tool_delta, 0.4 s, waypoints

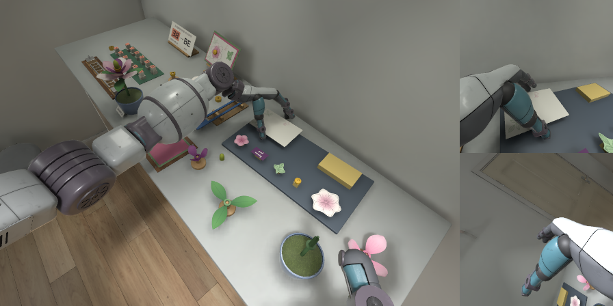R 161 187 12, 31 -7 95, 95 -2 -31, 119, tips 21 -14 152, 30 130 154, 6 130 155. L 161 580 568, 45 78 -43, -76 9 -64, 111, tips 22 8 153, 30 -123 155, 6 -124 155. Camera 1473, 1 79 61, 100 -1 0

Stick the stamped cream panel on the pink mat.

R501500500t500500500 L499500502500500500497t500497500i500503500m500503500
